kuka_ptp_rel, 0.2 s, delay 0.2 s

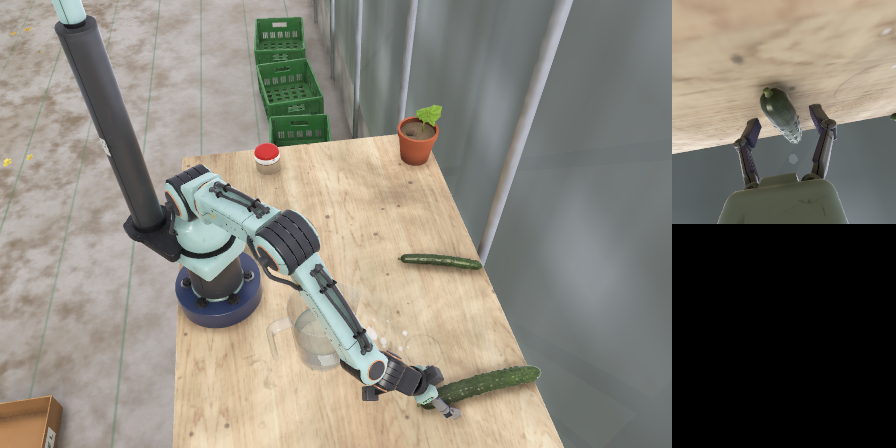R joints 105 61 9 94 -26 6 -57, 61 -482 23, 49 -37 -79, 61 80 0, 63. Camera -386 -562 920, 55 39 -74, 58 -82 0

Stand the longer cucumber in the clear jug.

PTP_REL {A1 -0.01, A2 0.05, A3 -0.02, A4 -0.07, A5 -0.04, A6 0.06, A7 -0.02}
GRIP(25.0)
